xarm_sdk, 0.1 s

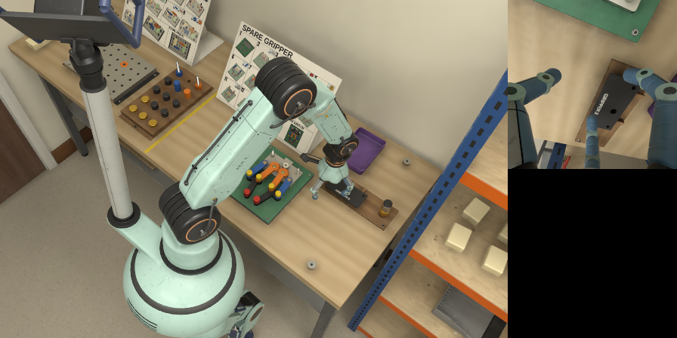R 403 -148 61, -1 1 -100, 98 -20 -1, 89, tips 0 -52 146, 45 26 147, -45 26 147. Base. Camera -339 -455 1322, 43 35 -83, 64 -77 0
arm.set_servo_cartesian([403.1, -147.7, 60.7, -179.5, -0.3, 78.7])
arm.set_gripper_position(531)
arm.move_thumb(0.0, -52.3, 146.2)
arm.move_index(45.4, 26.1, 146.8)
arm.move_middle(-45.5, 26.0, 146.9)
base.move(0.0, 0.0, 0.0)

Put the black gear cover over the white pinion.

arm.set_servo_cartesian([429.2, -172.9, 59.7, -179.9, 0.0, 83.2])
arm.set_gripper_position(537)
arm.move_thumb(0.0, -52.4, 146.1)
arm.move_index(45.2, 26.8, 146.7)
arm.move_middle(-45.3, 26.7, 146.8)
base.move(-0.1, 0.2, 0.0)
